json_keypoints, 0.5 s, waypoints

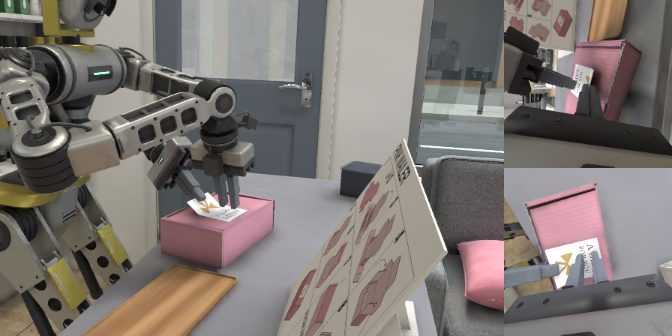R 469 -196 98, 9 25 -96, 95 -30 1, 15. L 402 -180 94, 70 -42 -57, -55 17 -81, 0. Base. Camera 664 -1069 392, -17 95 -25, 98 18 3
{"right": {"points": [458.7, -226.6, 213.5, 452.4, -191.1, 97.7, 485.8, -201.7, 98.0]}, "left": {"points": [317.0, -128.7, 161.9, 396.0, -177.9, 85.5, 407.1, -181.3, 101.8]}, "base": [0.0, 0.0, 0.000]}

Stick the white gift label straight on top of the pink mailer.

{"right": {"points": [458.4, -226.5, 195.5, 452.6, -190.8, 79.8, 486.0, -201.4, 80.1]}, "left": {"points": [316.6, -128.9, 162.4, 395.4, -178.2, 85.8, 406.5, -181.6, 102.1]}, "base": [0.0, -0.1, 0.000]}
